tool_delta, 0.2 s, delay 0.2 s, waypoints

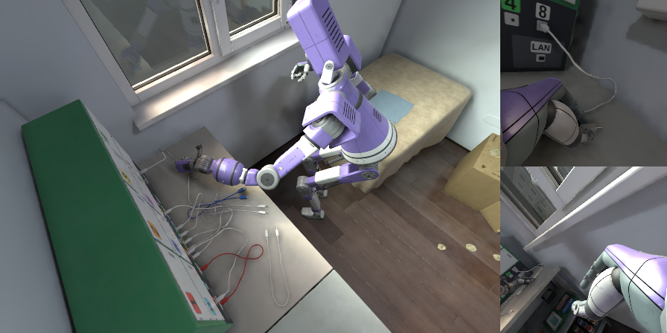R 196 879 1139, -48 36 -80, -86 0 51, 13, tips 15 27 124, 15 66 125, 6 44 74, -10 41 66. L -415 992 697, -25 65 72, 94 0 34, 1, tips 15 -36 125, 15 -60 126, 7 -44 74, -10 -40 66. Base. Camera 1006, -6 84 54, 100 7 0

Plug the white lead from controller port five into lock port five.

R500501500500500500499t500499500i500500500m501500499r500500500 L500500500499501500499t500491497i501509497m500500496r500500496 B500500500
